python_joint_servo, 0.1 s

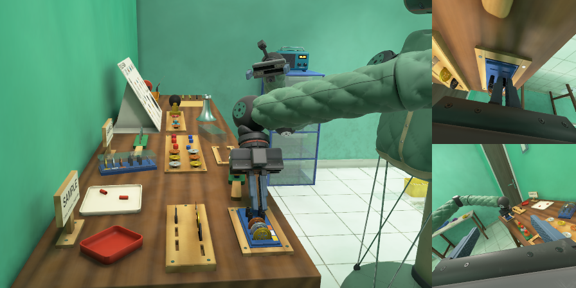R joints 37 47 -22 138 -98 43 11, 595 -92 260, 38 92 -7, 90 -39 -19, 110. L joints 110 52 -121 109 -105 100 -38, 745 412 34, 3 57 -82, -100 5 0, 8. Torso joints 482. Base. Camera 962 1151 383, -16 -95 -27, -99 16 2
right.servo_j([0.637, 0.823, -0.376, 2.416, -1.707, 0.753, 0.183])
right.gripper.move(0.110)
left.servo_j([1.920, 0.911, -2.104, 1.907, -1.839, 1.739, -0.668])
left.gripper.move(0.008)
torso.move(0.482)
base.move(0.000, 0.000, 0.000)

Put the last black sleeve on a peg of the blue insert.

left.servo_j([1.919, 0.910, -2.103, 1.903, -1.835, 1.741, -0.663])
left.gripper.move(0.018)
